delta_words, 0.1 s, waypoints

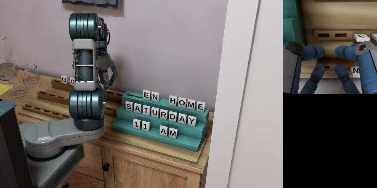R -183 747 1357, 2 100 3, -35 -2 94, 33, tips 0 -26 157, 26 0 157, 0 26 158, -26 0 157. Base. Camera 917, -1 51 86, 100 1 0

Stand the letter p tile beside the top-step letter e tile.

R left 108 down 26 away 40 tipaway 2 cw 1 tipright 1 open 1t500500500i501500500m500501500r500500500 B501500500
